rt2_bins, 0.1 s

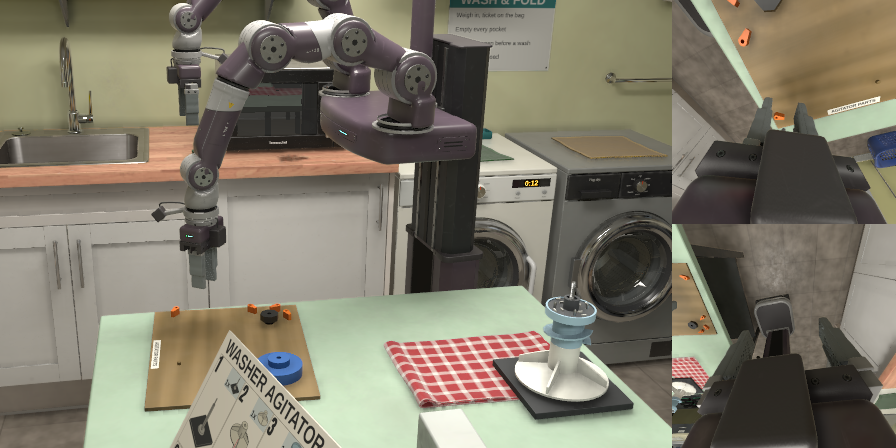R 459 -167 356, 0 -1 -100, 0 -100 1, 94. L 498 223 104, -1 0 -100, 64 77 0, 33. Base. Camera 734 1714 761, -31 -89 -34, -95 32 2

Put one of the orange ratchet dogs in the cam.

0 128 128 128 128 128 128 0 140 119 123 129 128 131 164 128 128 128
